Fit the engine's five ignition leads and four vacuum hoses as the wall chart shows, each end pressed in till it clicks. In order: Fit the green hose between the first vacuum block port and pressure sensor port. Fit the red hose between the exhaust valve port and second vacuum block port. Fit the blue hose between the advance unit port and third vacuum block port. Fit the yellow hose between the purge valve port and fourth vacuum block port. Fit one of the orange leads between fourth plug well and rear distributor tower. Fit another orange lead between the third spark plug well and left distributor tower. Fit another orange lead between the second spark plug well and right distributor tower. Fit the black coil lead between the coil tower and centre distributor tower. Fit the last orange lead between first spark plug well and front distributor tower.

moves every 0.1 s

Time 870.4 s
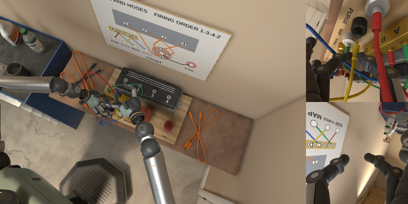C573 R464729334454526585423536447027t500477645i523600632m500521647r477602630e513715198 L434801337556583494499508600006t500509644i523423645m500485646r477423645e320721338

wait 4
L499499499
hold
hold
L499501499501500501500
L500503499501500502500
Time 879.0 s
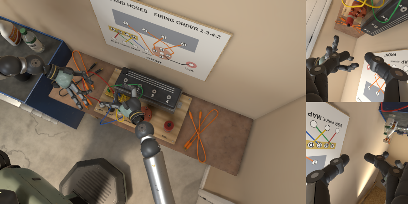C573 R464730334454526585423536447027t500477645i523600632m500521647r477602630e513715198 L427730337575564485504519598026t500523645i523397629m500479647r477401633e302706330

hold
hold
hold
L500500498 B501499499
B508494494
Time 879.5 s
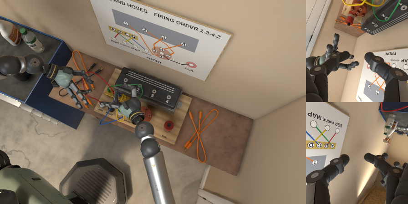C573 R464730334454526585423536448027t500477645i523600632m500521647r477602630e514715198 L427729337575564485504519598026t500523645i523397629m500479647r477401633e302705329

B519485486
B530475478
B538467471
B543462467
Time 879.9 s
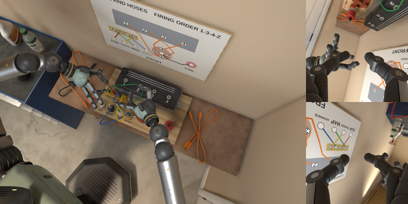C573 R486730332459526588420536452027t500477645i523600632m500521647r477602630e527716193 L450730337574564480510519598026t500523645i523397629m500479647r477401633e325705337

B545460465
B543463467
B537468471
B529475478
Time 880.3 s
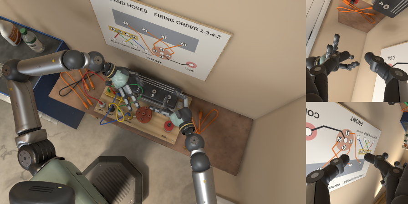C573 R524730324468525591415536460027t500477645i523600632m500521647r477602630e550715182 L488730333572565473519519596026t500523645i523397629m500479647r477401633e361705345

B519484485
hold
hold
hold
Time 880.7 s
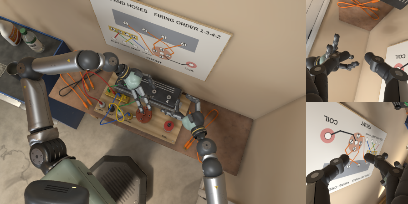C573 R533730321470525592415536463027t500477645i523600632m500521647r477602630e555715178 L497729331571564471522519596026t500523645i523397629m500479647r477401633e371705347

hold
hold
hold
hold
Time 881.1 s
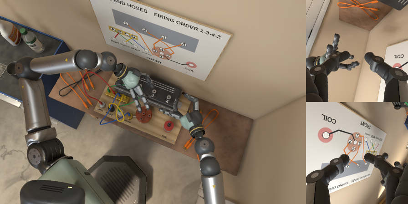C573 R532730322471526592414536463027t500477645i523600632m500521647r477602630e555715179 L496730332571564471522519596026t500523645i523397629m500479647r477401633e371705347

hold
hold
hold
R508512501495502501500
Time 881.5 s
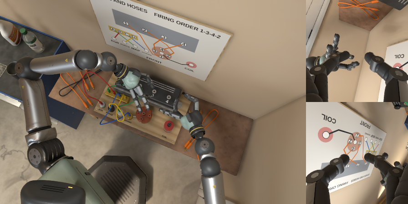C573 R532730322471526592415536463027t500477645i523600632m500521647r477602630e555715179 L496729332571564471522519596026t500523645i523397629m500479647r477401633e371705347

R518526503490503503500
R524535504485506505500
R527541504480509506500
R528543505476511506500
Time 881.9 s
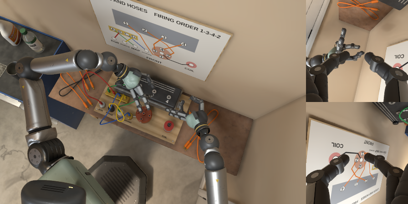C573 R542744324476543587409522464027t500477645i523600632m500521647r477602630e555715184 L497730332571564471522519596026t500523645i523397629m500479647r477401633e371705347

R529544506474513506500e493486537
R529543506474515506500e489484545
R529544506474517505500
R528544506475518503500
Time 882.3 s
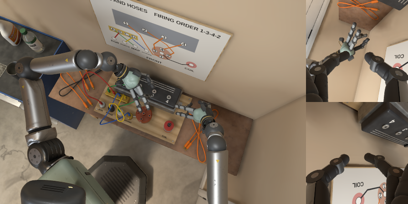C573 R555765326487572569402501480027t500477645i523600632m500521647r477602630e551709202 L496730332571564471522519596026t500523645i523397629m500479647r477401633e371705347

R528546506476519502500
R528549506477519501500
R526550505480518500500e464513566
R521549503485514499500
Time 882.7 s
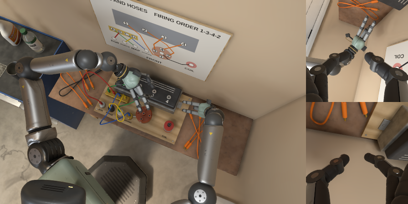C573 R567786329499590543400496508027t500477645i523600632m500521647r477602630e539711228 L496730332571564471522519596026t500523645i523397629m500479647r477401633e371705347

R516545501491509499500
R508540498496504499500
R502533496
R500519495
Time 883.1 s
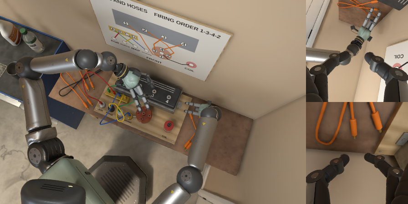C573 R572804329503594534401498516027t500477645i523600632m500521647r477602630e532722238 L496730332571564471522519596026t500523645i523397629m500479647r477401633e371705347

hold
hold
hold
R499499498
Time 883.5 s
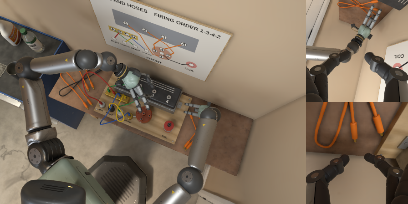C573 R572805329504594535401498516027t500477645i523600632m500521647r477602630e533723238 L496729332571564471522519596026t500523645i523397629m500479647r477401633e371705347

hold
R500499496
hold
R499499497
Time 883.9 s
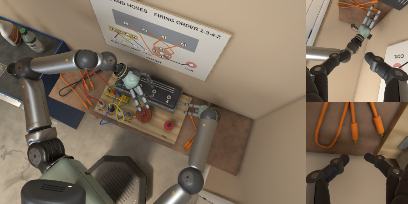C573 R572805328504594535401498516027t500477645i523600632m500521647r477602630e533723237 L496730332571564471522519596026t500523645i523397629m500479647r477401633e371705347

hold
hold
R500511498503501502500
R502522498505501504500
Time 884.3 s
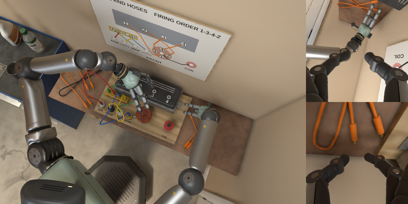C573 R572809328502593537402496517027t500477645i523600632m500521647r477602630e534724236 L496730332571564471522519596026t500523645i523397629m500479647r477401633e371705347

R502526497506501504500
R501524497506501503500
R499520498
R499516498
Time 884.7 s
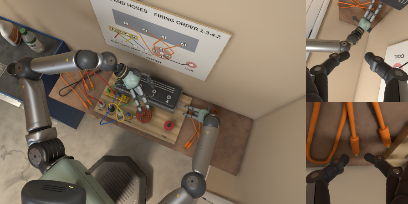C573 R573819328499591543402491517026t500477645i523600632m500521647r477602630e537732233 L496730332571564471522519596026t500523645i523397629m500479647r477401633e371705347

R498511499
R498510498
R499507498
R499506498
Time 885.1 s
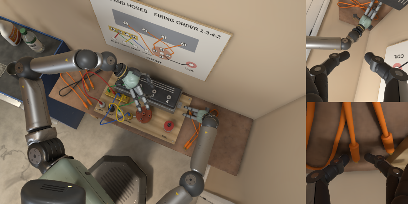C573 R572823328499590543402491517026t500477645i523600631m500521647r477602630e536735234 L496730332571564471522519596026t500523645i523397629m500479647r477401633e371705347

R497504498i500499500
R496504498
hold
R497505498t500501501i500503497
Ri500504496
Ri500505496
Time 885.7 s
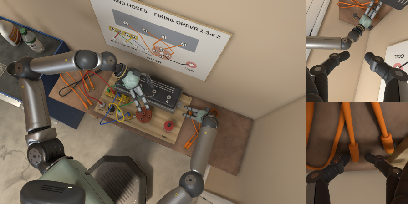C573 R572823328500590543402491517026t500477645i523599632m500521647r477602630e536735234 L496729332571564471522519596026t500523645i523397629m500479647r477401633e371705347

Ri500505495m500498500
R497504496t500505500i500503497m500495500
R496504494t500505500
Rt500506500m500495500
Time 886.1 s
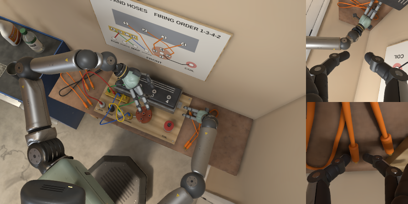C573 R572823328500590543402492517020t500480645i523600631m500517647r477602630e537734232 L496730332571564471522519596026t500523645i523397629m500479647r477401633e371705347

Rt500505500m500495500
Rt500505500m500495500
Rt500505500m500495500
Rt500505500m500495500
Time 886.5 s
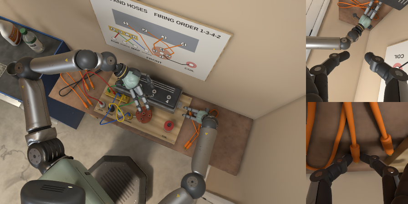C573 R572823328500590543402492518011t500483645i523600632m500512647r477602630e538734232 L496729332571564471522519596026t500523645i523397629m500479647r477401633e371705347

R497503497500499501500t500501500m500495500
Rt500503499m500496498
Rt500509496i500501499m500488494r500499501
R497502497t500516493i500498502m500479488r500496503
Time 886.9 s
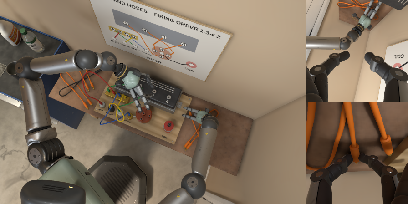C573 R571823328499590543402491517008t500484645i523599632m500510646r477601631e538734232 L496730332571564471522519596026t500523645i523397629m500479647r477401633e371705347

R498500497t500522490i500495504m500471483r500493506
R498496498t500521490i500493505r500493506
R499493498i500492506r500494505 L502500498501501499500
R500490498r500494505 L513507501507504493500
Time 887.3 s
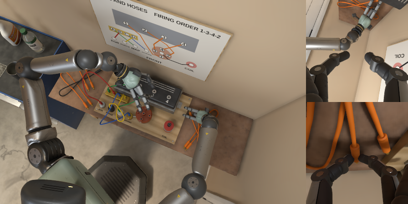C573 R571821327499590543402491517006t500486644i523593637m500509646r477594637e538734231 L497730332572563472523516596026t500523645i523397629m500479647r477401633e371705347

R500486498t500514494i500493504m500479490r500495504 L525516504514508485500
R500477498t500509497i500493504m500487495r500496503 L534522506522511478500
R500467498i500494504 L537523507527512474500
R500454498504503503500i500493504 L536523506531511472500
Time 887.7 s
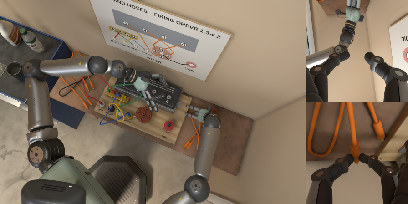C573 R571810328499590544402490517007t500485645i523586642m500510646r477589640e540728230 L512739336586546477538474589026t500523645i523397629m500479647r477401633e374713349

R500449497509506508500m500486494e514480475 L534521506534509472500e511524506
R502452496515509514500t500510496i500498501m500485493e522492463 L533520505535506473500e516521505
R503456496520511518500t500512495i500499500m500482491e524506455 L533521504536504474500
R504460496522512521500t500510496i500498501m500485493 L534522505537501475500
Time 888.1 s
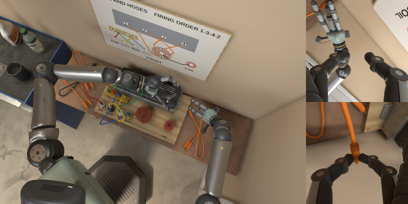C573 R572789327489576565410465526007t500485645i523582644m500510646r477589640e549723213 L527748338597519486524422558026t500523645i523397629m500479647r477401633e379722351

R503463497521511523500t500512494m500482491 L535522505537499475500
R502464497521510525500t500514493i500497501m500479489 L537523506538496476500
R502464498520508526500t500516492i500498500m500476487 L539523505537493477500
R503463497520506526500t500518491i500499500m500474485 L542523500534491480500
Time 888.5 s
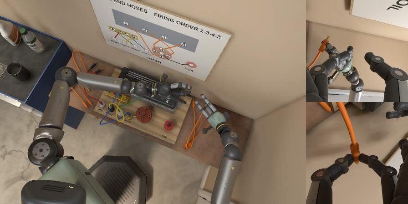C573 R573773327477546586434428521006t500486644i523578645m500509646r477589640e554734197 L544757341599490495491401508026t500523645i523397629m500479647r477401633e397737351

R503461497519504526500t500520490i500499500m500471483 L544521496529490483500e564537482
R503463497516502523500 L537511487517493490500e551522483
R502467499512501518500 L527503480
R499480499507501510500 L514498486
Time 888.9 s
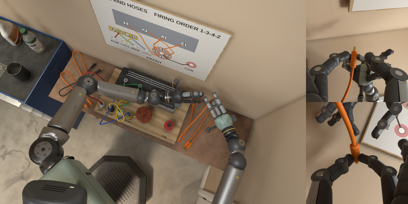C573 R575758326470519593459409506005t500486644i523577645m500509646r477589640e554743192 L559761336598479499479403486026t500523645i523397629m500479647r477401633e417747345

R497492499503500503500 L503498495
hold
hold
hold
